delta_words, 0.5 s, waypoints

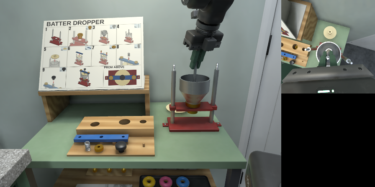R 187 147 645, -11 93 34, 95 0 31, 9. Camera 392, -1 36 93, 100 4 0

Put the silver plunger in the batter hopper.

R right 0 tipaway 0 open 15
